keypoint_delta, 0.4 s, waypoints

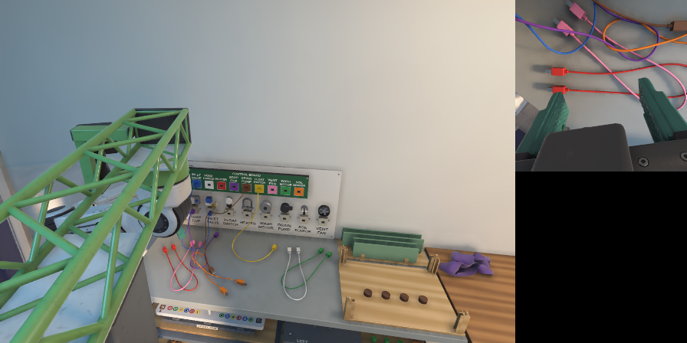R -338 766 1089, 16 97 20, 67 4 -74, 80. Base. Camera 930, 0 42 91, 100 0 0

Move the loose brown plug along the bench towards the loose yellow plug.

R487532474580486515535477484 B500500500
